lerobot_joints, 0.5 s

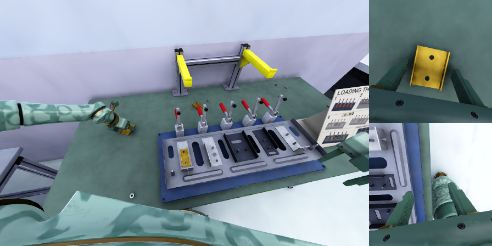R joints 83 92 -81 127 -125 105 61, 325 -414 214, -1 -1 -100, -86 -52 1, 62. L joints 84 66 -117 95 -125 42 27, 477 408 24, 33 -4 -94, -11 -99 0, 78. Torso joints 361. Base. Head 10 52. Camera 132 13 590, 61 11 -79, 17 -98 0
{"right_j1.pos": 83.0, "right_j2.pos": 92.2, "right_j3.pos": -81.3, "right_j4.pos": 127.3, "right_j5.pos": -125.5, "right_j6.pos": 105.4, "right_j7.pos": 60.8, "right_grip.pos": 56, "left_j1.pos": 84.0, "left_j2.pos": 66.0, "left_j3.pos": -116.8, "left_j4.pos": 94.8, "left_j5.pos": -125.4, "left_j6.pos": 42.4, "left_j7.pos": 26.8, "left_grip.pos": 71, "t1.pos": 360.7, "forward.pos": 0.0, "left.pos": 0.0, "turn_left.pos": 0.0, "pan.pos": 10.0, "tilt.pos": 52.0}

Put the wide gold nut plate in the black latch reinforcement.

{"right_j1.pos": 83.0, "right_j2.pos": 92.2, "right_j3.pos": -81.3, "right_j4.pos": 127.3, "right_j5.pos": -125.5, "right_j6.pos": 105.4, "right_j7.pos": 60.8, "right_grip.pos": 56, "left_j1.pos": 82.7, "left_j2.pos": 65.0, "left_j3.pos": -116.5, "left_j4.pos": 93.1, "left_j5.pos": -125.2, "left_j6.pos": 41.0, "left_j7.pos": 27.1, "left_grip.pos": 71, "t1.pos": 360.7, "forward.pos": 0.0, "left.pos": 0.0, "turn_left.pos": 0.0, "pan.pos": 10.0, "tilt.pos": 51.9}
